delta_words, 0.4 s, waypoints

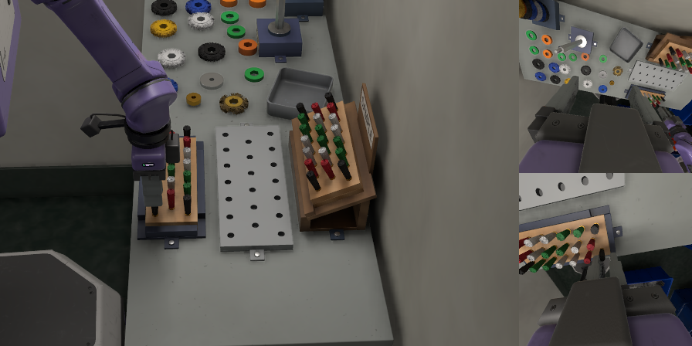R -142 995 984, 0 100 0, 6 -1 -100, 18. L 58 744 1407, 0 100 0, 12 0 -99, 94. Base. Camera 1082, 2 69 72, 100 -3 0

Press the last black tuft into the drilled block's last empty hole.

R down 20 near 7 tipaway 0 L right 1 B500500500
